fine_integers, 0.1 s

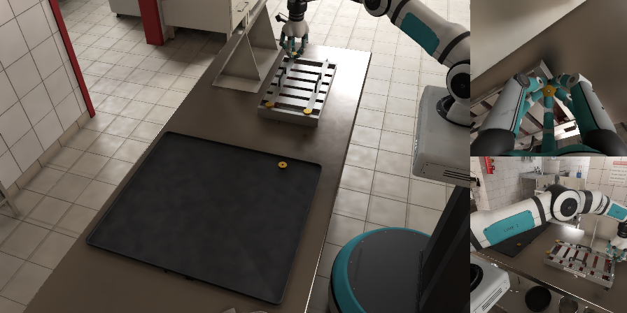R 646 -440 61, 0 0 -100, -99 -11 0, 20, tips 0 -18 146, 18 -6 146, 11 15 145, -11 14 146, -17 -6 145. Base. Camera 296 1046 933, 28 -66 -69, -93 -36 -4
64551,-44045,6059,23423,-20905,-46,2026,0,-1832,14565,1834,-603,14579,1083,1454,14540,-1061,1447,14610,-1721,-588,14546,0,0,0

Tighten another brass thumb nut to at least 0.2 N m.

64515,-44030,6110,18123,-25643,62,686,0,-1932,14565,1934,-603,14579,1183,1454,14540,-1061,1547,14610,-1721,-688,14546,8,-7,-2
